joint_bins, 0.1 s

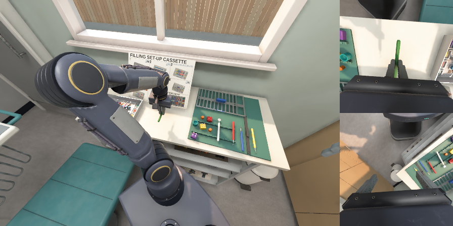R joints -16 13 10 77 -20 99 24, 413 -167 309, 0 0 -100, 0 100 0, 110. L joints -10 -12 -43 120 -28 60 15, 248 420 92, 0 0 -100, -59 81 -1, 9. Torso joints 414. Base. Head 52 52. Camera 18 60 621, 39 49 -78, 78 -62 0

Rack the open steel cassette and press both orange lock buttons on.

128 128 128 128 128 128 128 255 132 126 113 121 129 128 106 14 128 128 128 128 128 128
